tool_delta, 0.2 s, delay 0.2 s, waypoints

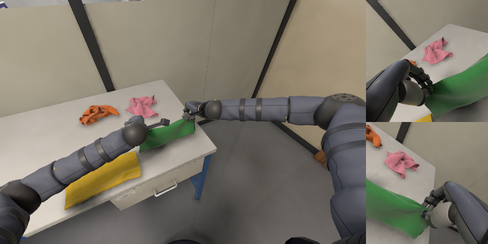R 24 499 524, -18 96 20, -39 -25 89, 2, tips 16 43 123, 21 61 126, 4 59 126, -12 52 122, -27 54 110. L -175 500 438, -2 96 27, 39 25 -89, 0, tips 17 -46 121, 21 -62 126, 5 -60 125, -13 -54 122, -28 -57 110. Base. Head -10 45. Camera 1427, 0 71 71, 100 0 0

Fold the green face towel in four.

R500549492500500500498t502525487i500481492m501491496r500500500l499501500 L501450492503500500499t502478488i499519493m500507497r500500500l500499500 B500500500 E498499
